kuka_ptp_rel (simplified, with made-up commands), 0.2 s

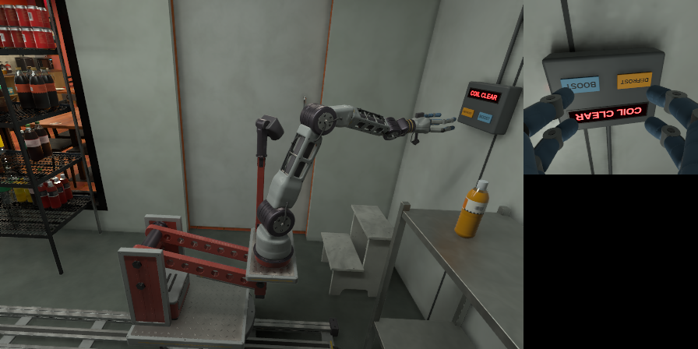R joints -24 16 90 36 -29 -125, 1032 253 1152, 98 14 14, -14 99 0, 72, tips 18 -44 146, 18 44 146, -18 45 146, -18 -44 146. Torso joints 102. Base. Camera 259 -1010 1398, -1 92 -39, 100 3 3

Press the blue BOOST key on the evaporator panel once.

PTP_REL {A1 -0.35, A2 0.56, A3 -0.85, A4 1.17, A5 -0.21, A6 -1.07}
GRIP(71.8)
